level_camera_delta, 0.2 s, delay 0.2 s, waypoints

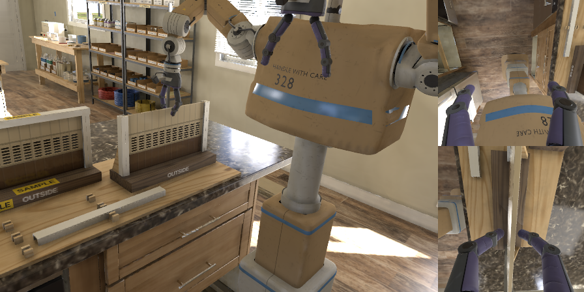R -158 357 1233, -4 100 3, -73 -6 68, 24, tips 0 -20 146, 0 20 147. L 164 90 725, 0 100 0, -72 0 69, 126, tips 0 75 146, 0 -74 147. Base. Camera 614, 3 37 93, 100 -8 0

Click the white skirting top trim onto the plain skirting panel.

R500459500497500496501t500500500i500500500 L500500500500500500500 B500500500
